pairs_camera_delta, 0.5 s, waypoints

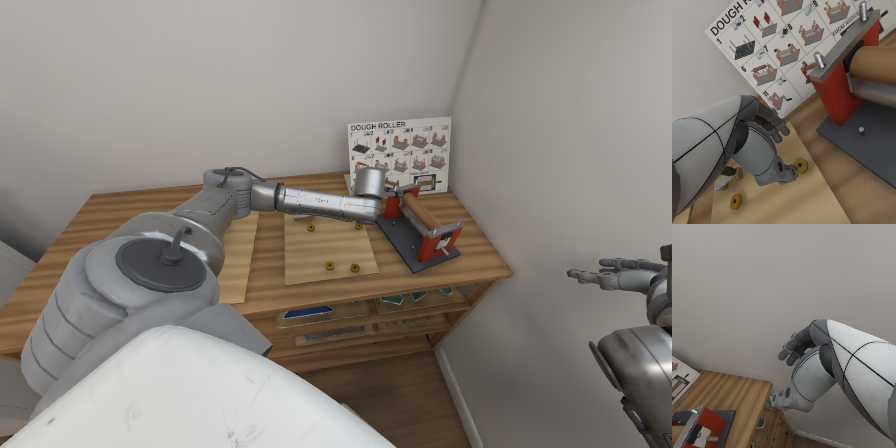R 465 84 442, -11 -3 99, 99 -11 11, 50, tips 13 18 134, 25 84 135, 6 84 136, -11 84 132. L 96 -44 855, 0 68 73, 7 73 -68, 46, tips 14 -20 134, 26 -85 136, 7 -81 135, -11 -44 71. Base. Head 36 47. Camera 689, 0 -68 -73

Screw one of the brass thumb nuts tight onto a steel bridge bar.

R: position x=+0 y=+0 z=+0 rotation rx=+0.0 ry=+0.1 rz=+0.0 grip=-1 thumb thumb_x=+0 thumb_y=+0 thumb_z=+0 index index_x=+0 index_y=+0 index_z=+0 middle middle_x=+0 middle_y=+0 middle_z=+0 ring ring_x=+0 ring_y=+0 ring_z=+0 | L: position x=-12 y=+19 z=+13 rotation rx=+0.0 ry=+0.8 rz=+1.1 grip=-6 thumb thumb_x=+0 thumb_y=-1 thumb_z=+0 index index_x=+0 index_y=+6 index_z=+0 middle middle_x=+0 middle_y=+2 middle_z=+0 ring ring_x=+0 ring_y=+0 ring_z=+0 | base forward=+0 left=+0 turn_left=+0.0 | head pan=-0.1 tilt=+0.0
